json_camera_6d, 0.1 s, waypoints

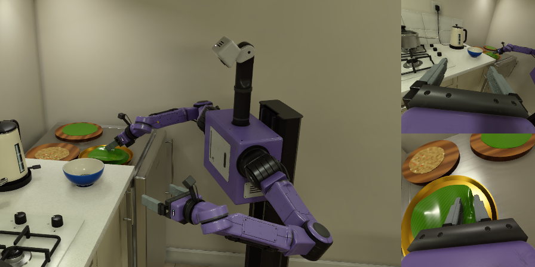R -409 57 2192, -77 45 45, 31 -35 89, 28. L -115 175 1368, -72 -22 65, 69 -20 70, 94. Base. Camera 928, 3 -93 -38
{"right": {"position": [-0.409, 0.057, 2.192], "rotation": [-0.555, -0.822, -0.132, 0.306, -0.349, 0.886], "gripper": 0.028}, "left": {"position": [-0.115, 0.175, 1.368], "rotation": [0.019, -0.955, -0.296, 0.689, -0.202, 0.696], "gripper": 0.094}, "base": [0.000, 0.000, 0.000]}

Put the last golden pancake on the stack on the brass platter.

{"right": {"position": [-0.408, 0.051, 2.190], "rotation": [-0.557, -0.821, -0.126, 0.312, -0.347, 0.885], "gripper": 0.024}, "left": {"position": [-0.116, 0.175, 1.368], "rotation": [0.019, -0.955, -0.296, 0.689, -0.202, 0.696], "gripper": 0.094}, "base": [0.000, 0.000, 0.000]}
